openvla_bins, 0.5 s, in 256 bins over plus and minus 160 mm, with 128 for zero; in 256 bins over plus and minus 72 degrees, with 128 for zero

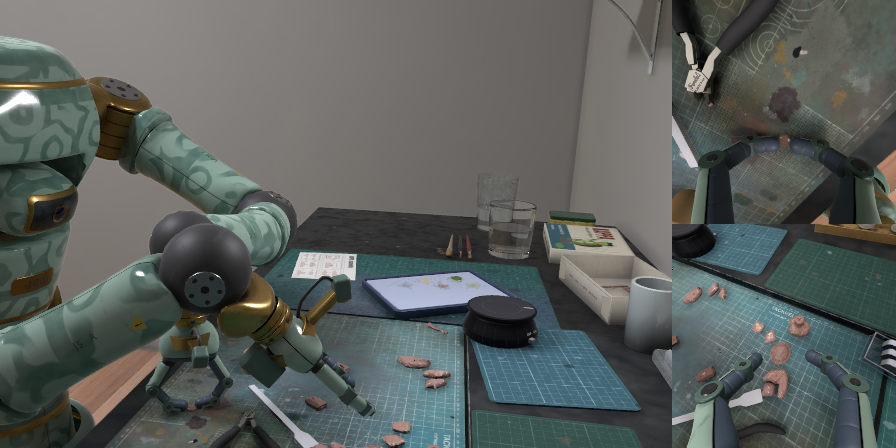R 17 144 541, 65 64 40, 33 23 -91, 33, tips 0 -22 96, 0 22 97. L -145 190 642, 0 98 18, -95 5 -32, 6, tips 0 9 83, 0 -8 83. Camera 1081, 2 -97 -24

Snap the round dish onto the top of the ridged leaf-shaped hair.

128 128 128 128 128 128 102 128 128 128 128 128 128 134 123 129 128 128 128 0 128 127 128 128 129 128
